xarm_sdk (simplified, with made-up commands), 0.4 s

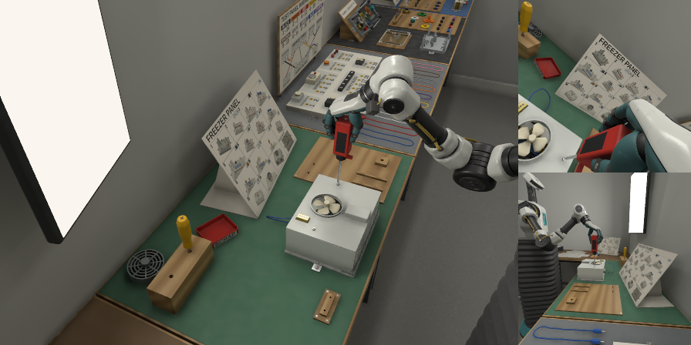R 506 -409 271, -2 -7 -100, 97 -25 0, 35, tips 12 20 124, 20 70 125, 4 70 125, -12 71 121, -28 67 109. Base. Camera 503 530 927, 18 -74 -64, -98 -21 -3
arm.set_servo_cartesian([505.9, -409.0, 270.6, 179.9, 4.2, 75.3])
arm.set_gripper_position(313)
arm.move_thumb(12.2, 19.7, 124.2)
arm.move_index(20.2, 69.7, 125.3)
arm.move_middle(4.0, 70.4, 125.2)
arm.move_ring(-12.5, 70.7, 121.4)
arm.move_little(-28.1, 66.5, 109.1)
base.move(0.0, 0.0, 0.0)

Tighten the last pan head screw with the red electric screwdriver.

arm.set_servo_cartesian([506.5, -409.7, 271.7, 180.1, 4.2, 75.3])
arm.set_gripper_position(179)
arm.move_thumb(19.7, 69.7, 102.2)
arm.move_index(20.0, 42.8, 115.5)
arm.move_middle(4.6, 54.3, 118.6)
arm.move_ring(-12.5, 64.5, 120.3)
arm.move_little(-28.0, 66.4, 109.1)
base.move(-0.2, 0.0, 0.0)
